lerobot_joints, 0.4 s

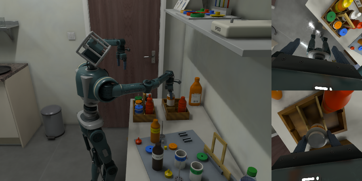R joints 83 8 -70 32 63 -90 58, 667 -173 162, 11 -8 -99, -59 -81 0, 66. L joints 135 36 -96 108 131 -98 74, 334 114 416, 0 0 -100, 0 -100 0, 110. Torso joints 498. Base. Camera -451 -1493 982, 45 79 -41, 86 -50 -1
{"right_j1.pos": 83.3, "right_j2.pos": 7.7, "right_j3.pos": -69.6, "right_j4.pos": 31.7, "right_j5.pos": 63.1, "right_j6.pos": -90.1, "right_j7.pos": 57.8, "right_grip.pos": 60, "left_j1.pos": 135.1, "left_j2.pos": 35.6, "left_j3.pos": -95.6, "left_j4.pos": 108.2, "left_j5.pos": 131.4, "left_j6.pos": -98.3, "left_j7.pos": 73.9, "left_grip.pos": 100, "t1.pos": 497.6, "forward.pos": 0.0, "left.pos": 0.0, "turn_left.pos": 0.0}

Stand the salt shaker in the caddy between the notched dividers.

{"right_j1.pos": 80.2, "right_j2.pos": 7.4, "right_j3.pos": -69.6, "right_j4.pos": 31.6, "right_j5.pos": 62.0, "right_j6.pos": -87.1, "right_j7.pos": 57.7, "right_grip.pos": 57, "left_j1.pos": 135.2, "left_j2.pos": 35.7, "left_j3.pos": -95.6, "left_j4.pos": 108.3, "left_j5.pos": 131.4, "left_j6.pos": -98.3, "left_j7.pos": 73.9, "left_grip.pos": 100, "t1.pos": 497.7, "forward.pos": 0.0, "left.pos": 0.1, "turn_left.pos": 0.0}
